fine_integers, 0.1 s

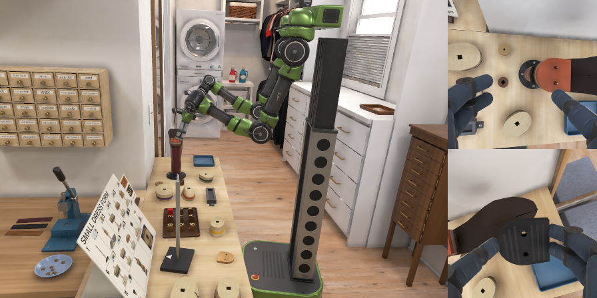R 622 -166 313, 49 5 -87, -4 -100 -8, 52, tips 0 -34 144, 12 35 146, -12 35 146. L 604 83 277, 36 -8 -93, 13 -98 13, 67, tips 0 43 145, 12 -42 147, -12 -42 147. Base. Camera 254 1651 770, 7 -94 -33, -99 -9 5
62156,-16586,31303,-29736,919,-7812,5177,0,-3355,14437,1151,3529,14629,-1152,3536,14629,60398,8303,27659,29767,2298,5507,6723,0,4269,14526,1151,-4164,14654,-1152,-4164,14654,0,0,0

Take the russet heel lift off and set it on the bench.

62005,-18368,31624,-29728,1157,-8108,3678,0,734,12635,1152,-66,13432,-1151,-70,13432,62716,4547,26728,30468,2798,2935,6773,0,4296,14527,1152,-4199,14656,-1151,-4199,14656,1,0,-1
